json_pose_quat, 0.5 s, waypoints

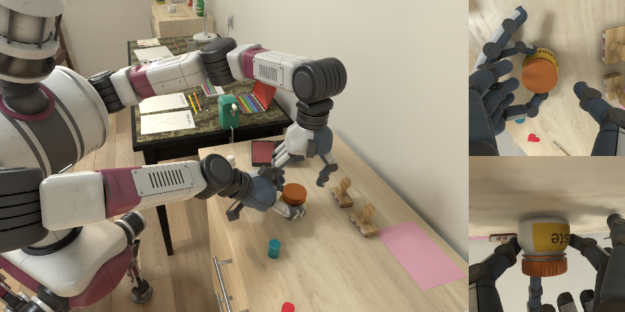R 764 216 873, 53 63 -56, -77 64 0, 54, tips 0 -40 144, 23 78 145, 0 32 147, -23 79 145. L 778 226 935, 0 0 -100, 92 39 0, 68, tips 0 43 145, 23 -48 146, 0 -43 146, -23 -50 146. Camera 896 -297 1391, -38 70 -61, 88 48 0
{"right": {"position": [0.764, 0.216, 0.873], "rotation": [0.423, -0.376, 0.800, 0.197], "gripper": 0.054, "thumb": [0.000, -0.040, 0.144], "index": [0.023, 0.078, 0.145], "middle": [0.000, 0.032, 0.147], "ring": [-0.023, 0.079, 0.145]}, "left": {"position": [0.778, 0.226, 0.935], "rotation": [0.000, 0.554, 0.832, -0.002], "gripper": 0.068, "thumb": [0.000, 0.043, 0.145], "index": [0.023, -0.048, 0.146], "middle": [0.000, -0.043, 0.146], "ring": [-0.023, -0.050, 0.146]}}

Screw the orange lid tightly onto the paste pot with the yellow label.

{"right": {"position": [0.769, 0.214, 0.897], "rotation": [0.419, -0.379, 0.800, 0.200], "gripper": 0.039, "thumb": [0.000, -0.013, 0.139], "middle": [0.000, -0.007, 0.130], "ring": [-0.023, 0.078, 0.145]}, "left": {"position": [0.767, 0.233, 1.024], "rotation": [-0.002, 0.413, 0.911, 0.000], "thumb": [0.000, 0.044, 0.145], "index": [0.023, -0.042, 0.147], "middle": [0.000, -0.042, 0.146], "ring": [-0.023, -0.042, 0.147]}}
